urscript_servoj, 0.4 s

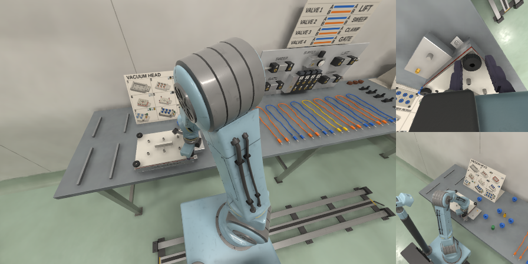R joints -52 18 -36 135 10 38 112, 377 121 80, 0 0 -100, -85 53 0, 39. Torso joints 499. Base. Camera 16 168 624, 65 -14 -75, -21 -98 0
servoj([-0.9046, 0.3173, -0.6321, 2.3476, 0.1810, 0.6547, 1.9598])
rq_move(116)
set_torso([0.499])
set_base([0.000, 0.000, 0.0000])

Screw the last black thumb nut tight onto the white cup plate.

servoj([-0.7378, 0.2942, -0.3887, 2.3290, 0.0450, 0.6358, 1.2866])
set_base([0.000, 0.000, -0.0001])
